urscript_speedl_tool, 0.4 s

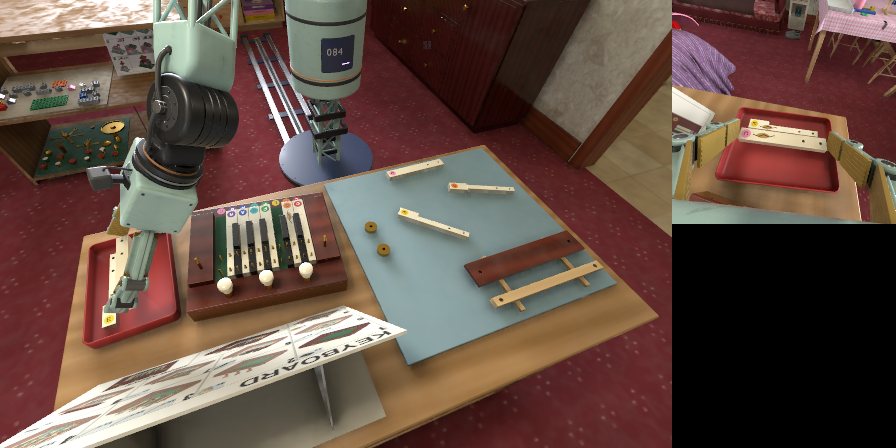R -383 501 294, -59 77 -25, -39 0 92, 159. Camera 1332, 2 78 62, 100 -2 0

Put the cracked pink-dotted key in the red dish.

speedl(in_tool([-0.044, 0.003, 0.062, 0.00, 0.00, 0.00]), a=5)
rq_move(39)
